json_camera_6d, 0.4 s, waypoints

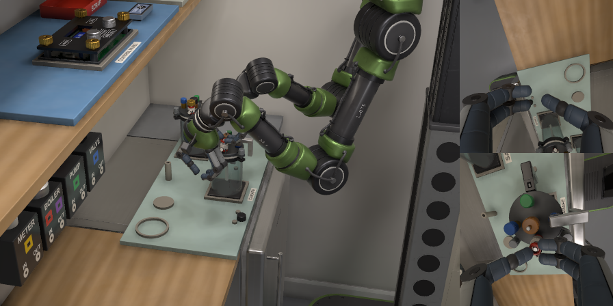R -15 -34 1928, -15 84 53, 94 28 -19, 6, tips 0 -13 128, 12 11 130, -12 10 130. L -70 56 1682, -1 87 49, -86 -26 44, 13, tips 0 16 129, 12 -15 131, -12 -15 130. Base. Camera 1117, 0 -87 -49
{"right": {"position": [-0.015, -0.034, 1.928], "rotation": [0.307, -0.467, 0.830, 0.940, 0.283, -0.189], "gripper": 0.006, "thumb": [0.000, -0.013, 0.128], "index": [0.012, 0.011, 0.130], "middle": [-0.012, 0.010, 0.130]}, "left": {"position": [-0.070, 0.056, 1.682], "rotation": [-0.515, 0.417, -0.749, -0.857, -0.260, 0.445], "gripper": 0.013, "thumb": [0.000, 0.016, 0.129], "index": [0.012, -0.015, 0.131], "middle": [-0.012, -0.015, 0.130]}, "base": [0.000, 0.000, 0.000]}

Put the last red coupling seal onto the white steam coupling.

{"right": {"position": [-0.015, -0.028, 1.931], "rotation": [0.306, -0.467, 0.829, 0.941, 0.281, -0.189], "gripper": 0.000, "thumb": [0.000, -0.008, 0.126], "index": [0.012, 0.007, 0.129], "middle": [-0.012, 0.007, 0.128]}, "left": {"position": [-0.070, 0.057, 1.682], "rotation": [-0.515, 0.417, -0.749, -0.857, -0.260, 0.445], "gripper": 0.014, "thumb": [0.000, 0.015, 0.129], "index": [0.012, -0.015, 0.130], "middle": [-0.012, -0.014, 0.130]}, "base": [0.000, 0.000, 0.000]}
